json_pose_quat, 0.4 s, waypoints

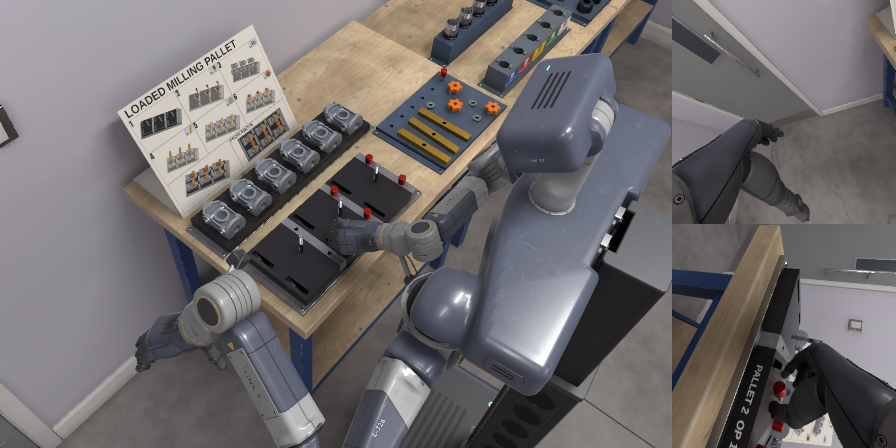R 418 -56 39, 66 -48 -58, 58 81 0, 23, tips 15 20 124, 15 73 126, 7 43 74, -10 40 66, -21 39 59. L 403 439 271, -13 7 -99, -93 -35 10, 96, tips 15 12 123, 21 -106 124, 4 -106 125, -13 -107 122, -28 -104 102. Base. Camera -4 662 1215, 31 -50 -81, -83 -56 3
{"right": {"position": [0.418, -0.056, 0.039], "rotation": [0.437, 0.271, 0.846, -0.141], "gripper": 0.023, "thumb": [0.015, 0.020, 0.124], "index": [0.015, 0.073, 0.126], "middle": [0.007, 0.043, 0.074], "ring": [-0.010, 0.040, 0.066], "little": [-0.021, 0.039, 0.059]}, "left": {"position": [0.403, 0.439, 0.271], "rotation": [0.011, 0.817, -0.571, -0.074], "gripper": 0.096, "thumb": [0.015, 0.012, 0.123], "index": [0.021, -0.106, 0.124], "middle": [0.004, -0.106, 0.125], "ring": [-0.013, -0.107, 0.122], "little": [-0.028, -0.104, 0.102]}, "base": [0.000, 0.000, 0.000]}

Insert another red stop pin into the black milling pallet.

{"right": {"gripper": 0.010, "thumb": [0.015, 0.028, 0.124], "index": [0.016, 0.061, 0.125], "ring": [-0.010, 0.041, 0.066]}}
